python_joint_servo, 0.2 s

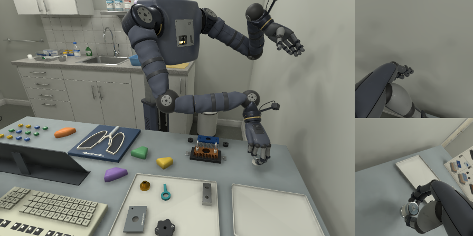R joints 32 8 -45 78 -9 -89 79, 588 -113 65, 0 0 -100, 77 -63 0, 25, tips 15 25 124, 24 66 125, 6 65 125, -10 41 57, -22 41 52. L joints 51 38 -36 134 24 -113 125, 531 183 420, 60 -45 -66, -50 -86 13, 96, tips 15 12 123, 21 -106 124, 4 -106 125, -13 -107 122, -28 -104 102. Torso joints 855. Base. Camera 758 -741 535, -60 65 -46, 73 68 0
right.servo_j([0.557, 0.133, -0.779, 1.354, -0.165, -1.553, 1.371])
right.gripper.move(0.025)
right.move_thumb(0.015, 0.025, 0.124)
right.move_index(0.024, 0.066, 0.125)
right.move_middle(0.006, 0.065, 0.125)
right.move_ring(-0.010, 0.041, 0.057)
right.move_little(-0.022, 0.041, 0.052)
left.servo_j([0.888, 0.661, -0.632, 2.335, 0.424, -1.971, 2.190])
left.gripper.move(0.096)
left.move_thumb(0.015, 0.012, 0.123)
left.move_index(0.021, -0.106, 0.124)
left.move_middle(0.004, -0.106, 0.125)
left.move_ring(-0.013, -0.107, 0.122)
left.move_little(-0.028, -0.104, 0.102)
torso.move(0.855)
base.move(0.000, 0.000, 0.000)

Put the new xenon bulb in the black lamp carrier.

right.servo_j([0.581, 0.163, -0.772, 1.487, -0.130, -1.679, 1.336])
right.gripper.move(0.011)
right.move_thumb(0.016, 0.036, 0.122)
right.move_index(0.023, 0.061, 0.124)
right.move_middle(0.006, 0.059, 0.123)
right.move_ring(-0.010, 0.042, 0.056)
right.move_little(-0.021, 0.041, 0.052)
left.servo_j([0.888, 0.661, -0.632, 2.337, 0.424, -1.973, 2.191])
